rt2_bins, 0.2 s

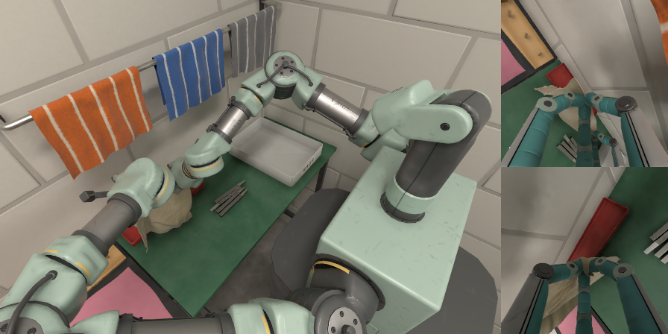R 575 88 1013, 65 0 -76, -76 0 -65, 1, tips 0 -8 143, 8 4 143, -8 4 143. L 573 237 1094, 72 0 -69, 69 0 72, 0, tips 0 9 143, 5 -3 142, -5 -3 141. Base. Camera 49 362 1625, 45 -53 -72, -78 -62 -3

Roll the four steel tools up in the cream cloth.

0 128 128 127 127 129 128 206 128 128 128 128 128 128 128 128 128 128 128 128 128 128 128 207 128 128 128 128 128 128 128 128 128 128 128 128
